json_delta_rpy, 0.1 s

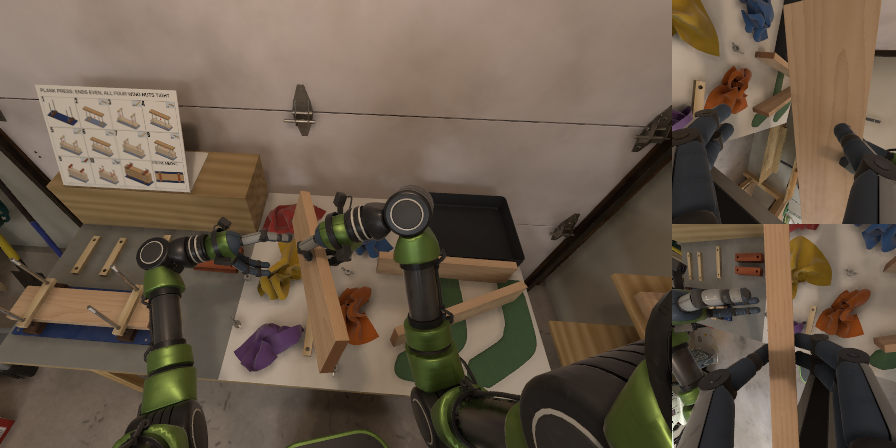R 467 -44 400, 22 36 -91, -1 -93 -37, 17, tips 0 -18 145, 12 17 145, -12 16 146. L 537 53 326, 0 -86 -50, 0 -50 86, 113, tips 0 66 146, 12 -65 147, -12 -64 147. Base. Camera 108 -13 977, 60 -11 -79, -18 -98 0

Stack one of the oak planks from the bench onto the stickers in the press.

{"right": {"grip": 0.02}}
